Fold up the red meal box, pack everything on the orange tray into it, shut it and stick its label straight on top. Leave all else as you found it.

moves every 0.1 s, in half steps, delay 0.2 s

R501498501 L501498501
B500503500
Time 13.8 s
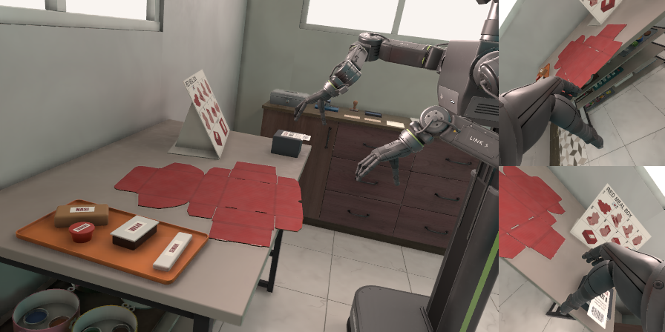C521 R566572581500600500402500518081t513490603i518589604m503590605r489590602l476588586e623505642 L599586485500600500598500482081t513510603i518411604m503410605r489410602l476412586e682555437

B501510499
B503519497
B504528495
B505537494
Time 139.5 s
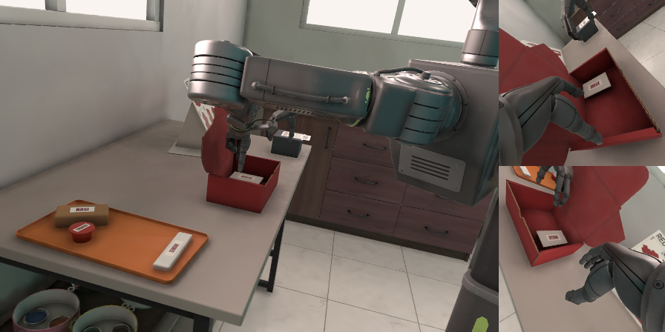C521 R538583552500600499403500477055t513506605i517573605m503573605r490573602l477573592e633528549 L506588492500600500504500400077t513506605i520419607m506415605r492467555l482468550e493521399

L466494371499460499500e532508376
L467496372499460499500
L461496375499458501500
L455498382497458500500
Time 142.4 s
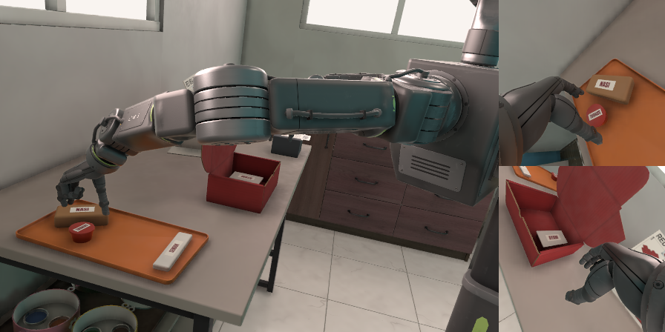C521 R538583552500600500403500477055t513506605i517573605m503573605r490573602l477573592e633528548 L429597426500600500596500472077t513506605i520418606m506415605r492467556l482468550e500526367

L499554501
L499548501i500498499
L500530500
hold
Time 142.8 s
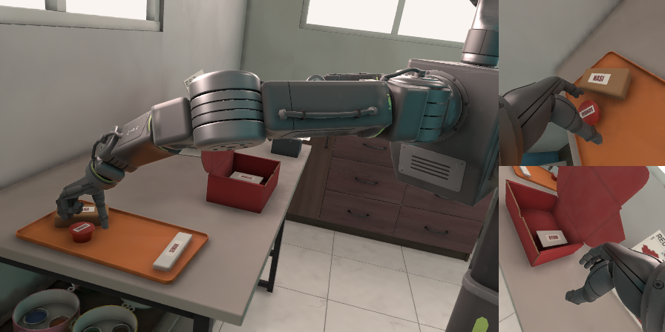C521 R538583552500600500403500477055t513506605i517573605m503573605r490573602l477573592e633528548 L428606426500600500596500472077t513506605i520417606m506415605r492467556l482468550e498529371

hold
hold
Lt500497500m500502500
Lt500492500i500502499m500508500
Lt499489500i500505499m500511500
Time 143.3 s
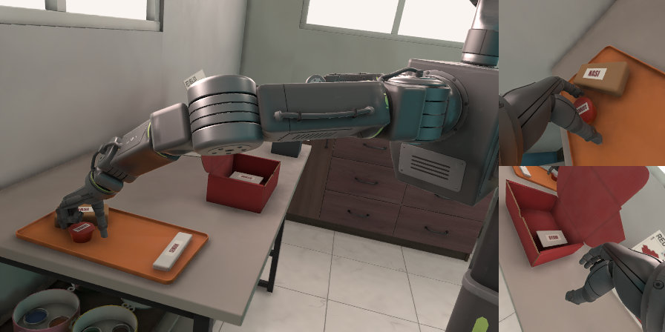C521 R538583552500600500403500477055t513506605i517573605m503573605r490573602l477573592e633528548 L428610426500600500596500472077t513506605i520419607m506415605r492467556l482468550e498530373

Lt499489500m500511500
Lt500490500i500502498m500512500
Lt500490500i500505499m500512500
Lt500490500i500509500m500510500
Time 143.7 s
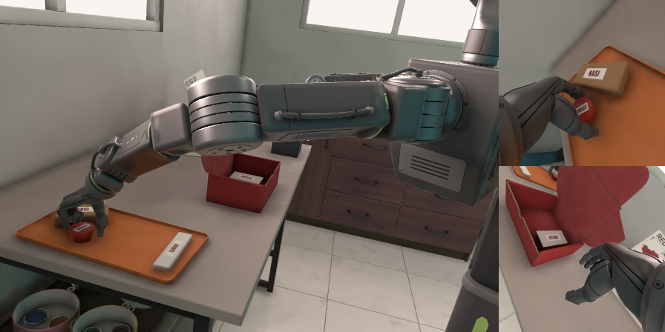C521 R538583552500600500403500477055t513506605i517573605m503573605r490573602l477573592e633528548 L428610426500600500596500472057t512495605i520425607m506426605r492467556l482468550e498530373

Lt500503500i500510500m500500499
Li500510499m500499499
Lt500497500i500498500m500504499
Lt500491499i500497500m500507499r500500498l500499499
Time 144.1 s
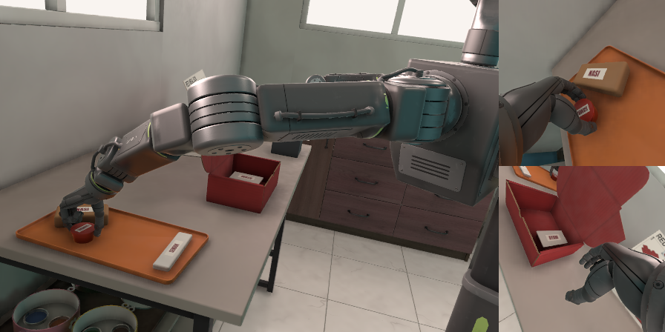C521 R538583552500600500403500477055t513506605i517573605m503573605r490573602l477573592e633528548 L428610426500600500596500472044t513490605i520433606m506433606r492467556l482468550e498530373

Lt501486499i500499500m500508499l501500498
L503494500t500488498r500500497l501500498
L503480500t500488498i500504499m499511498l501500498
L503460500i500504499m499513497r500500498l500500498
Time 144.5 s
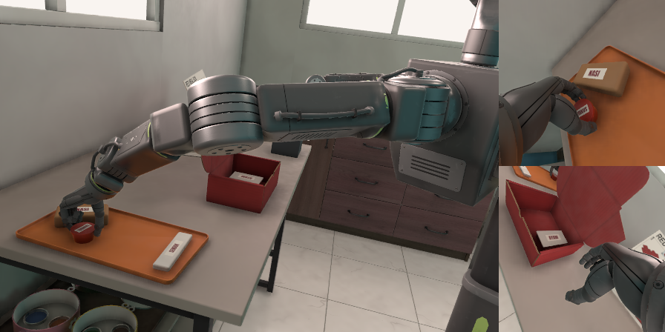C521 R538583552500600500403500477055t513506605i517573605m503573605r490573602l477573592e633528548 L428610426500600500596500472043t513489605i520433606m506434605r492467554l482467549e498530373

L510438501t500489499r500500498l500500498e507478479
L523424505500504500500t499488498i500502500r499500498l500500498e509470470
L544426512500508500500
L570436519500514500500t499487498i500501500r500500498l500500498
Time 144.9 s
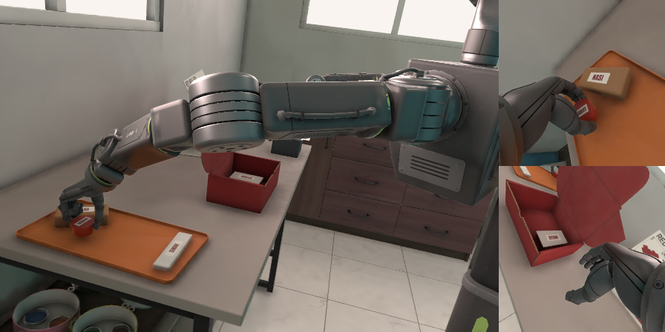C521 R538583552500600500403500477055t513506605i517573605m503573605r490573602l477573592e633528548 L428605426500600500596500472040t513488604i520437605m505435606r492467552l483467546e498528371

L595454527500518500500
L614468534500522500500
L625478536500524500500r500499499l500499499
L630480538500526500500
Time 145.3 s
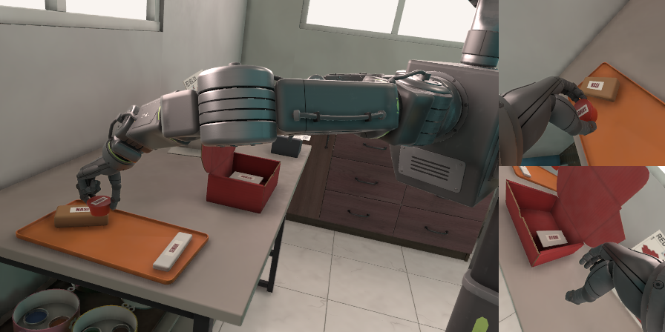C521 R538583552500600500403500477055t513506605i517573605m503573605r490573602l477573592e633528548 L438594429500600500594500466040t513488604i520437605m505435606r492467549l482467544e502525363

L630482538501526499500
L631482536500526497500
L631482536500526497500r499499499l500499500
L631482539499526499500
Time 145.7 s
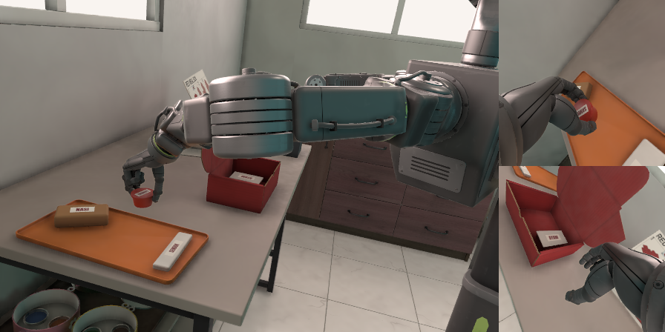C521 R538583552500600500403500477055t513506605i517573605m503573605r490573602l477573592e633528548 L459590436499600500588501453040t513488604i520437605m505435606r492466548l482466543e506526356

L624484544500526500500
L615486554501526499500e477492530
L597490573500526497500e463486559
L577492590500526497500e453482588
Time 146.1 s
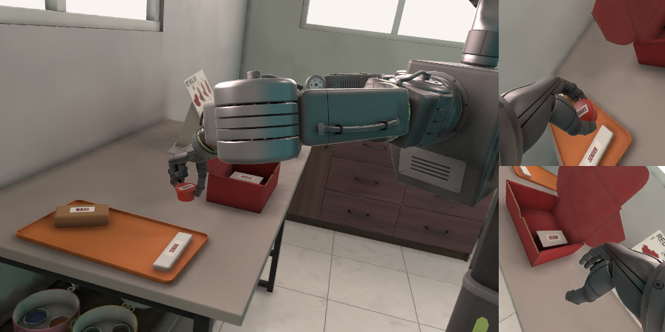C521 R538583552500600500403500477055t513506605i517573605m503573605r490573602l477573592e633528548 L481587442499600500580501440040t513488604i520437605m505435606r491465548l482465543e507526354

L558496607499526499500t498487499r500499499e446482609
L544498619500526500500e451484624
L537498626501526499500e460486633
L536498628501526499500e469488631
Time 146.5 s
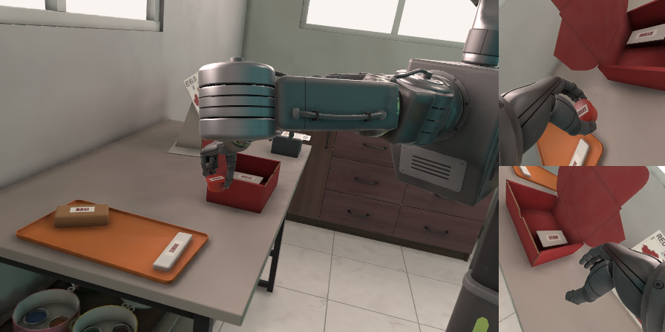C521 R538583552500600500403500477055t513506605i517573605m503573605r490573602l477573592e633528548 L495586457500600500570500428040t513488604i520437605m505435606r491465548l482465543e500523367

L536498628503524500500e481492633
L536498628501524501500e489492630
L534498629501526501500
L534498629503526500500
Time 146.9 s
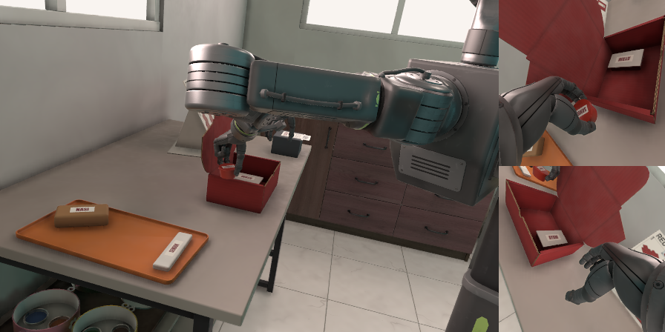C521 R538583552500600500403500477055t513506605i517573605m503573605r490573602l477573592e633528548 L501586479500600499558499419040t512488605i520437605m505435606r491464547l482465543e494521390

L534498629503526500500t501487498m501512497
L533500625503524500500e524502620
L531510612503522500500
L525522596503518500500
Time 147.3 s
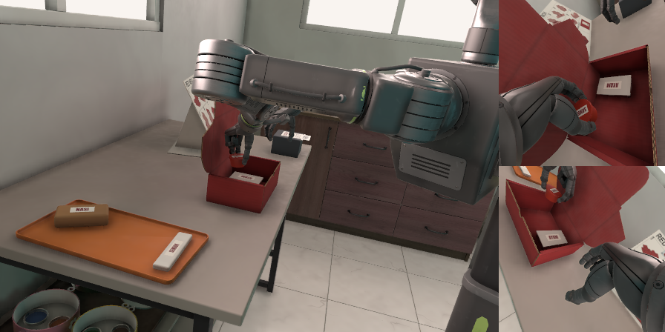C521 R538583552500600500403500477055t513506605i517573605m503573605r490573602l477573592e633528548 L507586501500600499545499411040t512488605i520437605m505435606r491464547l482465543e494520411

L517542566503512500500
L509558539501508501500
L503566517
L502564504
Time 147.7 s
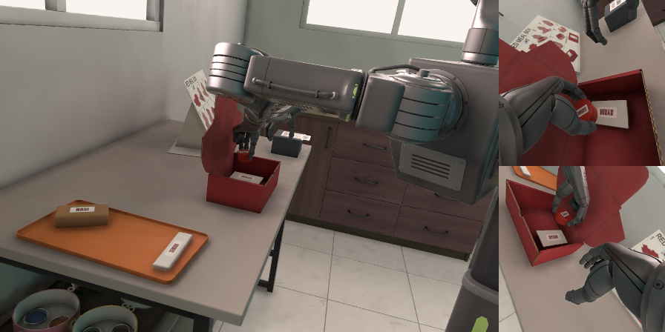C521 R538583552500600500403500477055t513506605i517573605m503573605r490573602l477573592e633528548 L511590519500600499534499406040t512488605i520437605m506435606r491464547l482465543e499523428

L499550499
L500536497
hold
hold
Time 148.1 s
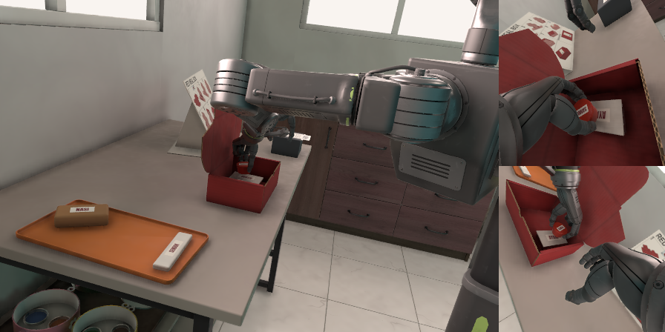C521 R538583552500600500403500477055t513506605i517573605m503573605r490573602l477573592e633528548 L512601522500600500533500405040t512488605i520437605m506435606r491464547l482465543e501530431

hold
hold
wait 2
L500500497
hold
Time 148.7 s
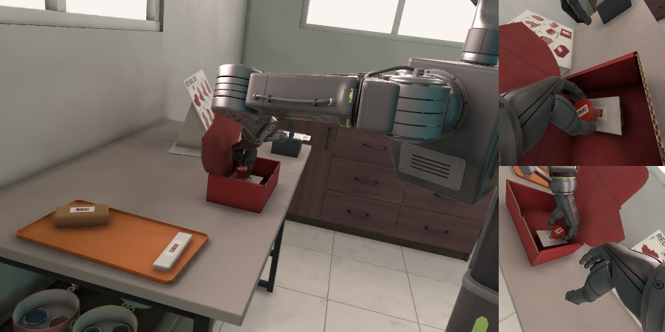C521 R538583552500600500403500477055t513506605i517573605m503573605r490573602l477573592e633528548 L512603521499600500533500406040t512488605i520437605m506435606r491464547l482465543e501531431

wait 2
R518498484 L500496497t501490499i499500500m499509497
R536498471 Lt500497500i499500500m500503499
R556498459 L501494499t500501500i500499500m500499500
R565498452 L503490497t499501500
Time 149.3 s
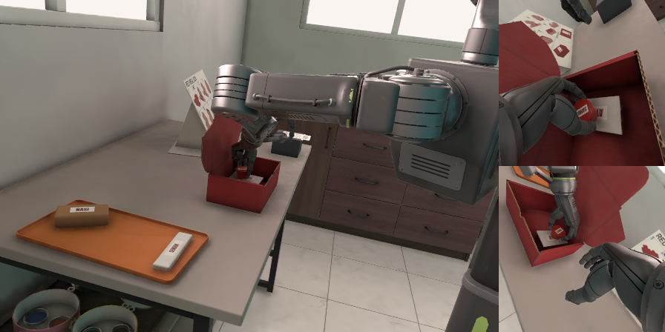C521 R539583552500600500403500477055t513506605i517573605m503573605r490573602l477573592e634528549 L511603521499600500533500406040t513488605i520437605m506435606r491464547l482465543e501531431

R565498452 L503474497t500501500i501498500m500498500e499482501
R555500456 L503456497t500502500i500497500m500498500e497472500
R536500471 L510436496t500505500i500494500m500494500r500501501l500500501e496458496
L521426492t500509499i500490500m500490499r500502503l500501503
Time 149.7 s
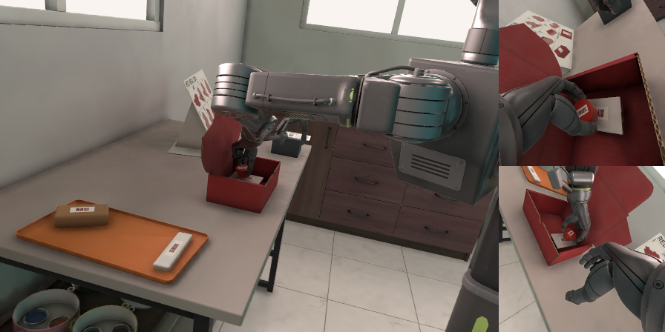C521 R549583545499600500403499477055t513506605i517573605m503573605r490573602l477573592e644527549 L511601521499600500533500406044t513490605i520435605m506433606r491464547l482465543e500530431

L529428489t500506499i500491500m499492499r500501505l500501502
L534440488t500503500l501501504
L525460491m499500500r500500502
Lr500500502l500501503
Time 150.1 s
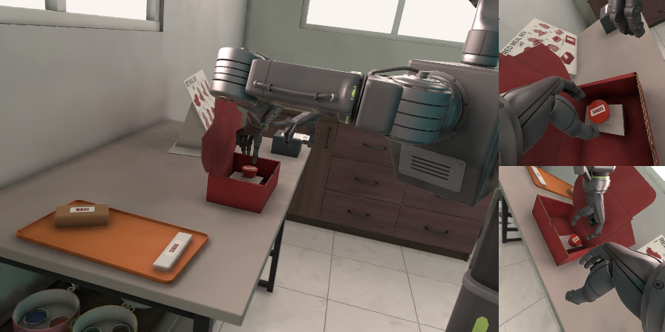C521 R553583541499600500403499477055t513506605i517573605m503573605r490573602l477573592e649527549 L514590521499600500533500406061t513498604i520425605m506424605r491466550l482466545e500523429

Ll500501502
Lr500500502l500500502
L500498497r500500502
hold
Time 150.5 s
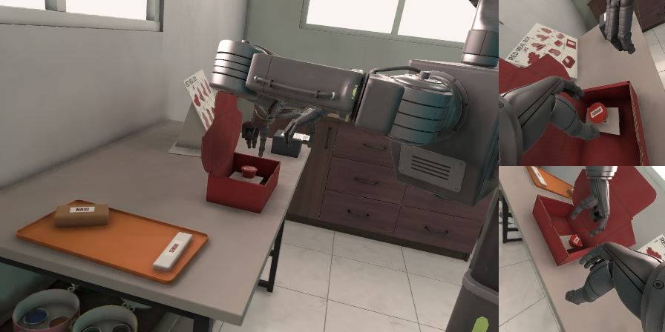C521 R553583541500600500403500477055t513506605i517573605m503573605r490573602l477573592e649527549 L517585520499600500533500406062t513498605i520424605m505424605r491466554l482467549e500521429

hold
hold
R500498497
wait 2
R501498496 B498502498
B493510492
B486522484
R498494490 B479532476
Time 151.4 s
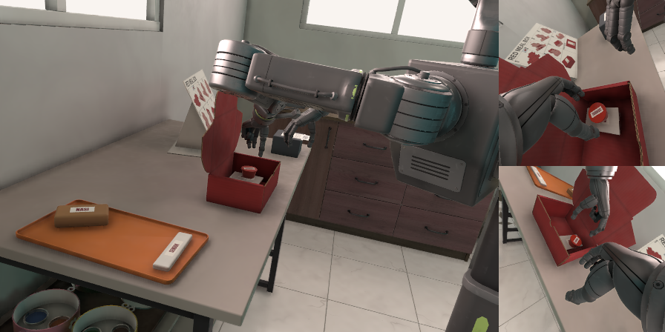C521 R553584541500600499403500477055t513506605i517573605m503573605r490573602l477573592e649527549 L518585520499600500533500405062t513498605i520424605m505424605r491466555l482467550e499520429

L498496487 B473541470
B469547465
B467551462
B467551461
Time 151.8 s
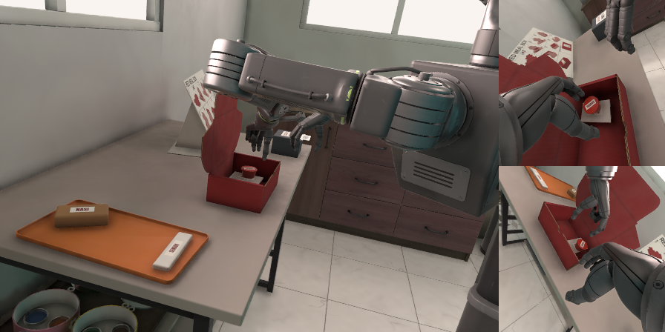C521 R558583530500600499401500483055t513506605i517573605m503573605r490573602l477573592e654526532 L521585511499600500526500404062t513498605i520424605m505424605r491466555l482467550e496520421

B468549463
B471544467
B476537472
B482527479
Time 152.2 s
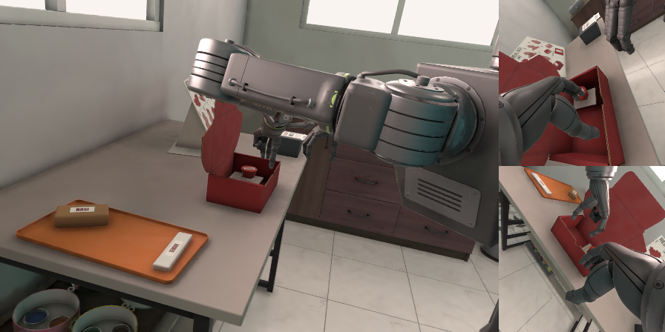C521 R565583510500600500400500495055t513506605i517573605m503573605r490573602l477573592e660527501 L526585496499600500515500401062t513498605i520424605m505424605r491466555l482467550e491521410

B488517487
hold
hold
hold
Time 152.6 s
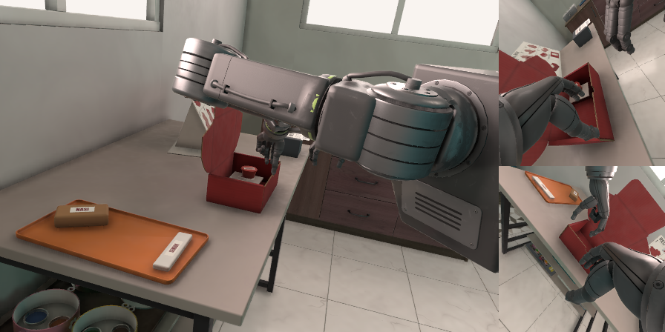C521 R567583498500600500400500502055t513506605i517573605m503573605r490573602l477573592e662527483 L527585487500600500508500400062t513498605i520424605m505424605r491466555l482467550e488521404

hold
hold
hold
hold
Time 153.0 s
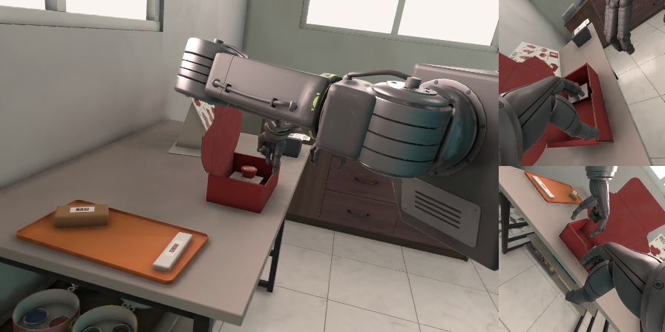C521 R568584500500600499400500502055t513506605i517573605m503573605r490573602l477573592e662527483 L528586488499600500508500400062t513498605i520424605m505424605r491466555l482467550e488521404

hold
hold
hold
hold
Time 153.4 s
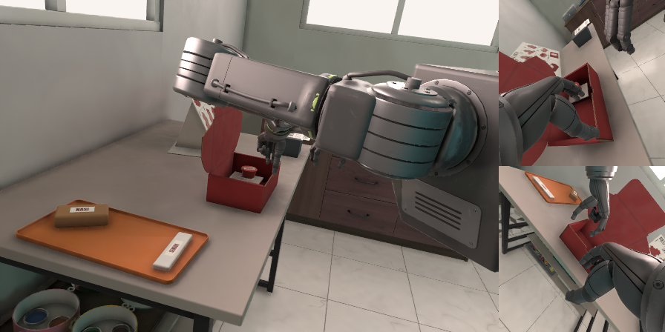C521 R567583499500600500400500502055t513506605i517573605m503573605r490573602l477573592e662527483 L528585487499600500508500400062t513498605i520424605m505424605r491466555l482467550e488521404

R500500497 L500500497
R500510497e496514502 L500510497e501512501
R500526497e497530500 L500526497e501528501
R500538497e497542500 L500538497e501542501
R500538497e497542500 L500540497e501544501
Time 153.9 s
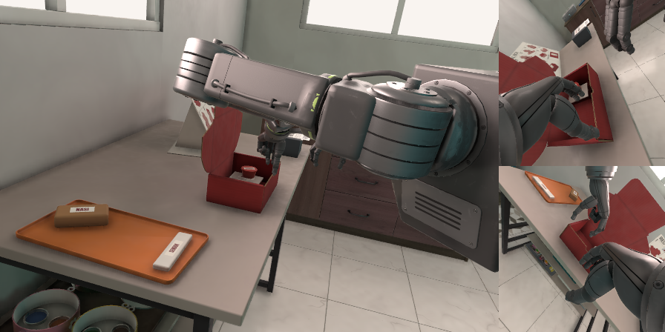C521 R567584499500600500400500502055t513506605i517573605m503573605r490573602l477573592e662527483 L528586487499600500508500400062t513498605i520424605m505424605r491466555l482467550e488521404

R500528497e497530500 L500528497e501532501
hold
hold
hold
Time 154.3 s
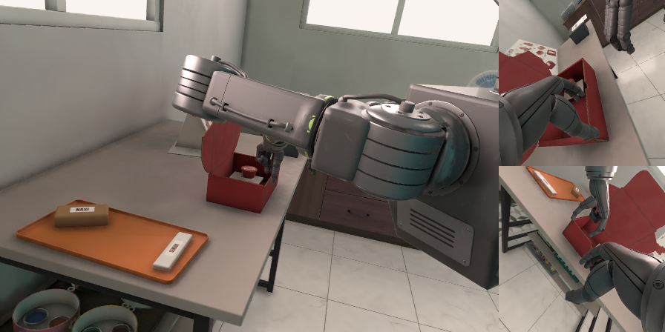C521 R567590499500600500400500502055t513506605i517573605m503573605r490573602l477573592e662534483 L528593487499600500508500400062t513498605i520424605m505424605r491466555l482467550e488528404

L487490485t500503500i500497500m500497500
L471480470500498500500t500509500i500491500m500491500
L448476448500496500500t500511499i500489500m500488500
R500498497 L429478430500494500500i500492499
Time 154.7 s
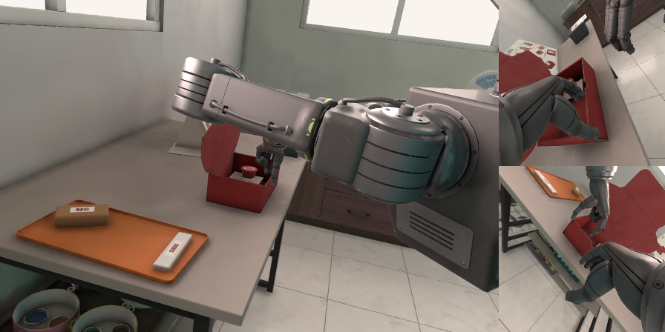C521 R567591499500600500400500502055t513506605i517573605m503573605r490573602l477573592e662534483 L527592487499600500508500400063t513499605i520423605m505423605r491466555l482467550e487528403

L414484416500492500500e451486406
L407486409500492500500
L407490406500492500500
L404490406499492499500
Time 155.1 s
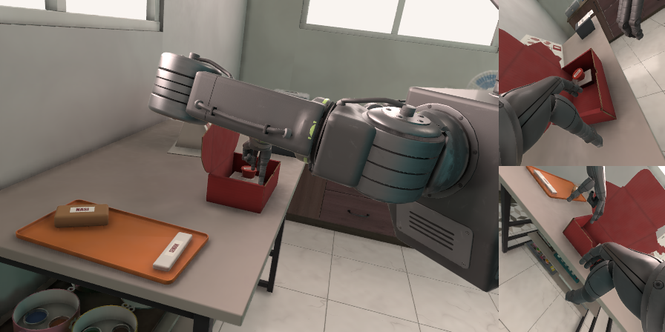C521 R567591499500600500400500502055t513506605i517573605m503573605r490573602l477573592e662534483 L516589476499600501511501401081t513509604i520412604m505411605r491466555l482467550e479526391

L402492412497492500500
L397492419499492501500
L391494438499492501500e491502414
L384496453500492500500e497498434
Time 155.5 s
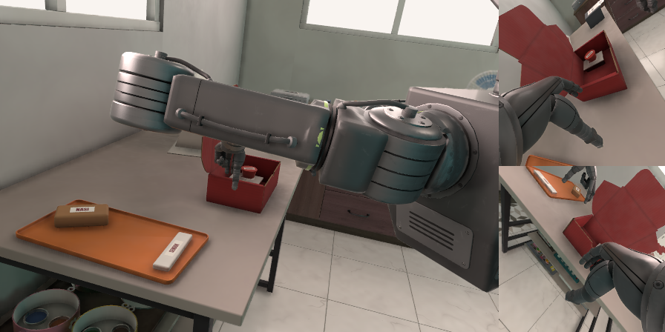C521 R567591499500600500400500502055t513506605i517573605m503573605r490573602l477573592e662534483 L500587461500600501516501401081t512510604i520411604m505411605r491466555l482467550e473526370

L378496472500492500500e499500455
L372496483500492500500
L368498491500492500500
L368500491499492501500
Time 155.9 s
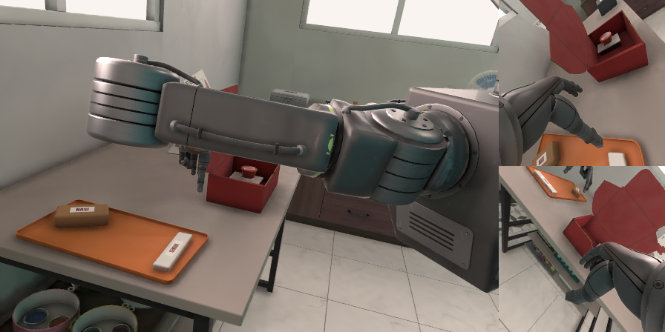C521 R567591499500600500400500502055t513506605i517573605m503573605r490573602l477573592e662534483 L480586452500600500521500402081t512510604i520411604m505411605r491466555l482467550e471526356

L368500491500492503500
L368500488500492503500
L371506482501490501500
L376512476500490500500e501510525
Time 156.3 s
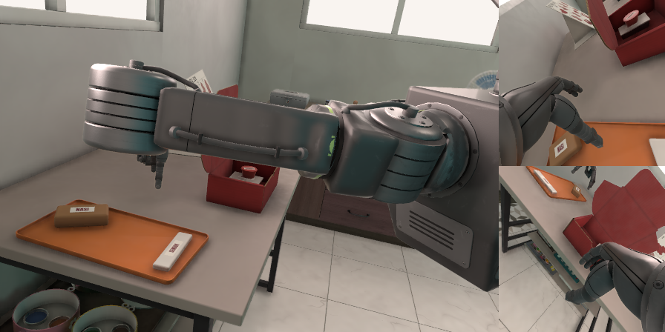C521 R567591499500600500400500502055t513506605i517573605m503573605r490573602l477573592e662534483 L457586450500600500525500403081t512510604i520411604m505411605r491466555l482467550e471527355

L387526470500492500500
L402536467501494501500
L424544469500494503500
L450546477
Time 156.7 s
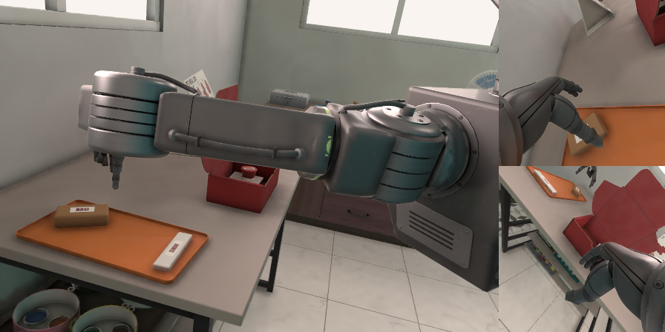C521 R567591499500600500400500502055t513506605i517573605m503573605r490573602l477573592e662534483 L435589447501600500530500405081t512510604i520411604m505411605r491466555l482467550e471530358

L474532487
hold
hold
L503498500500500500500
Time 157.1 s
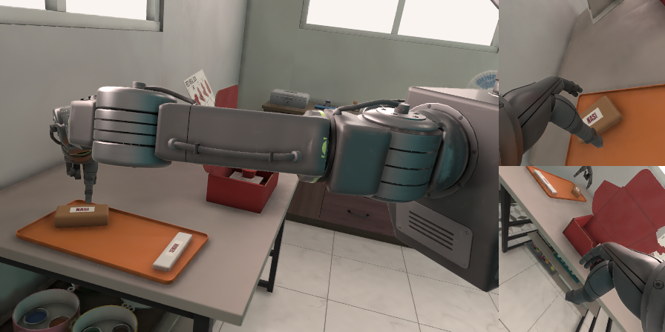C521 R567591499500600500400500502055t513506605i517573605m503573605r490573602l477573592e662534483 L424596442500600500532500405081t512510604i520411604m505411605r491466555l482467550e471534361

hold
hold
hold
hold
hold
